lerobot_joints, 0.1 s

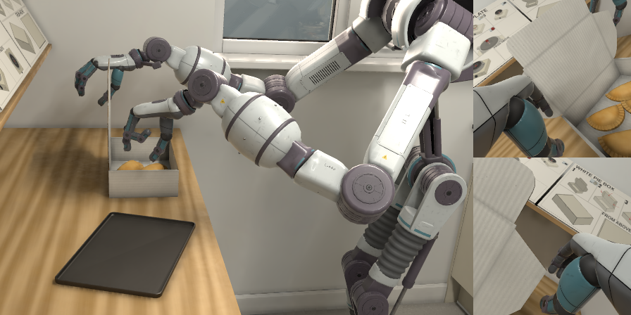R joints 55 12 -16 75 28 -49 -5, 967 -130 1048, 45 16 -88, 84 27 48, 47, tips 22 24 154, 30 91 155, 6 91 154. L joints 39 34 -21 108 25 -68 19, 762 242 1009, 27 0 -96, -95 18 -27, 31, tips 21 -23 153, 22 -93 155, 8 -54 92. Torso joints 545. Base. Camera 567 1622 1507, -4 -94 -34, -100 1 6
{"right_j1.pos": 55.3, "right_j2.pos": 11.9, "right_j3.pos": -16.1, "right_j4.pos": 75.2, "right_j5.pos": 27.9, "right_j6.pos": -49.0, "right_j7.pos": -5.4, "right_grip.pos": 39, "right_thumb_x.pos": 21.6, "right_thumb_y.pos": 24.1, "right_thumb_z.pos": 153.6, "right_index_x.pos": 29.6, "right_index_y.pos": 91.0, "right_index_z.pos": 154.9, "right_middle_x.pos": 6.0, "right_middle_y.pos": 91.2, "right_middle_z.pos": 154.5, "left_j1.pos": 39.2, "left_j2.pos": 34.3, "left_j3.pos": -21.4, "left_j4.pos": 108.1, "left_j5.pos": 25.2, "left_j6.pos": -68.1, "left_j7.pos": 19.0, "left_grip.pos": 26, "left_thumb_x.pos": 21.4, "left_thumb_y.pos": -22.7, "left_thumb_z.pos": 153.2, "left_index_x.pos": 21.8, "left_index_y.pos": -93.1, "left_index_z.pos": 154.8, "left_middle_x.pos": 8.4, "left_middle_y.pos": -54.5, "left_middle_z.pos": 92.3, "t1.pos": 544.7, "forward.pos": 0.0, "left.pos": 0.0, "turn_left.pos": 0.0}

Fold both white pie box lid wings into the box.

{"right_j1.pos": 55.3, "right_j2.pos": 11.8, "right_j3.pos": -16.5, "right_j4.pos": 75.2, "right_j5.pos": 27.5, "right_j6.pos": -48.9, "right_j7.pos": -4.9, "right_grip.pos": 33, "right_thumb_x.pos": 21.6, "right_thumb_y.pos": 26.8, "right_thumb_z.pos": 153.0, "right_index_x.pos": 29.6, "right_index_y.pos": 88.5, "right_index_z.pos": 154.4, "right_middle_x.pos": 6.0, "right_middle_y.pos": 90.7, "right_middle_z.pos": 154.5, "left_j1.pos": 35.4, "left_j2.pos": 36.5, "left_j3.pos": -16.8, "left_j4.pos": 108.8, "left_j5.pos": 22.7, "left_j6.pos": -61.9, "left_j7.pos": 20.8, "left_grip.pos": 26, "left_thumb_x.pos": 21.4, "left_thumb_y.pos": -22.4, "left_thumb_z.pos": 153.2, "left_index_x.pos": 21.4, "left_index_y.pos": -93.2, "left_index_z.pos": 154.8, "left_middle_x.pos": 8.4, "left_middle_y.pos": -54.6, "left_middle_z.pos": 92.3, "t1.pos": 545.0, "forward.pos": 0.1, "left.pos": 0.0, "turn_left.pos": 0.0}
